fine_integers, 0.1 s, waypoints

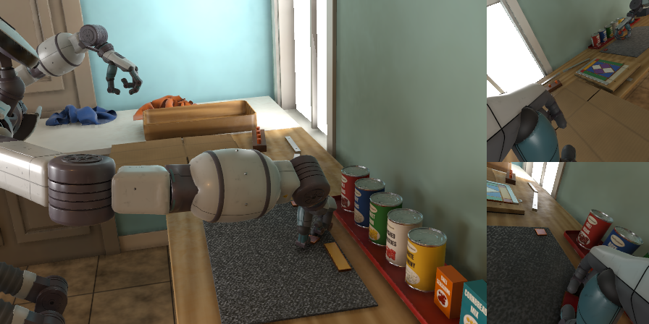R 860 -462 6, -10 14 -99, 79 61 1, 11, tips 24 35 133, 26 78 135, 8 54 90. L 480 441 222, -7 -16 -98, -91 41 0, 19, tips 25 -31 133, 25 -86 135, 9 -54 93. Camera 448 -1509 641, 22 91 -35, 97 -26 -6
86012,-46157,581,-13201,-26822,-1249,1115,2441,3475,13306,2639,7835,13522,831,5426,9033,47979,44123,22175,16210,-25151,1451,1868,2457,-3106,13311,2523,-8587,13511,877,-5442,9277

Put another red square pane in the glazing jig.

86032,-46120,609,-13071,-26856,-1241,0,2532,4433,12909,2816,6821,13025,828,5336,8868,47964,44122,22188,16044,-25313,1485,1928,2452,-3104,13312,2534,-8558,13489,817,-5405,9209
